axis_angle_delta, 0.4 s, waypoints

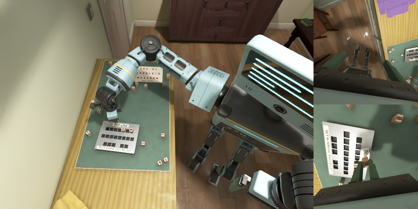R 336 -617 104, 1 0 -100, -67 -74 -1, 17. L 432 10 446, 0 0 -100, 0 -100 0, 110. Base. Camera 596 -184 949, -46 -29 -84, -54 84 0

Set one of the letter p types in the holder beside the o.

right position: 2.2 3.0 -1.0; rotation: 0.01 -0.02 -1.00 21.9; gripper: 0.0
left position: 0.0 0.0 0.0
base: 0.0 0.0 0.0
